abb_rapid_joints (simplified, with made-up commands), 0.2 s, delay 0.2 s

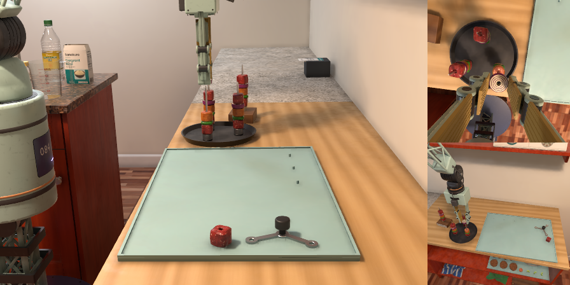R joints 4 23 121 0 36 -3, 632 -47 1075, 0 0 -100, -2 -100 0, 37. Torso joints 159. Base. Camera 744 -1412 1308, -7 95 -30, 100 6 -3
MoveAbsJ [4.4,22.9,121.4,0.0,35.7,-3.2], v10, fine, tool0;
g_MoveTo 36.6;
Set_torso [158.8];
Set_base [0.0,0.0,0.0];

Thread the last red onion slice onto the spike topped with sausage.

MoveAbsJ [4.4,26.6,123.4,0.1,30.0,-3.2], v200, fine, tool0;
g_MoveTo 34.3;
